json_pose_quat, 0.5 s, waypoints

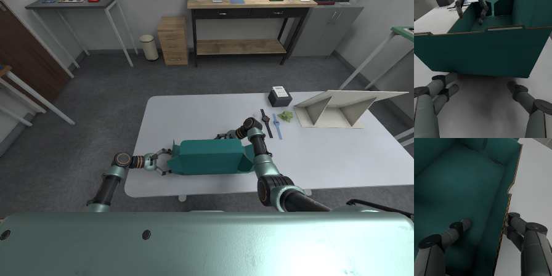R 516 -71 27, -6 65 -76, 87 41 28, 43, tips 0 -29 145, 12 31 147, -12 31 147. L 416 198 35, 26 -75 -61, -96 -17 -20, 85, tips 0 51 145, 12 -52 145, -12 -50 146. Base. Head 0 57. Camera 116 1 741, 54 0 -84, 0 -100 0
{"right": {"position": [0.516, -0.071, 0.027], "rotation": [0.200, -0.464, -0.815, -0.284], "gripper": 0.043, "thumb": [0.000, -0.029, 0.145], "index": [0.012, 0.031, 0.147], "middle": [-0.012, 0.031, 0.147]}, "left": {"position": [0.416, 0.198, 0.035], "rotation": [0.209, 0.660, -0.608, 0.389], "gripper": 0.085, "thumb": [0.000, 0.051, 0.145], "index": [0.012, -0.052, 0.145], "middle": [-0.012, -0.050, 0.146]}, "base": [0.000, 0.000, 0.000], "head": [-0.001, 1.001]}

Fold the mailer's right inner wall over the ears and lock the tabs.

{"right": {"position": [0.512, -0.066, 0.013], "rotation": [0.199, -0.464, -0.813, -0.291], "gripper": 0.056, "thumb": [0.000, -0.045, 0.147], "index": [0.012, 0.027, 0.147], "middle": [-0.012, 0.031, 0.146]}, "left": {"position": [0.417, 0.175, 0.055], "rotation": [0.205, 0.621, -0.646, 0.393], "gripper": 0.084, "thumb": [0.000, 0.051, 0.146], "index": [0.012, -0.049, 0.147]}, "base": [0.000, 0.000, -0.001]}
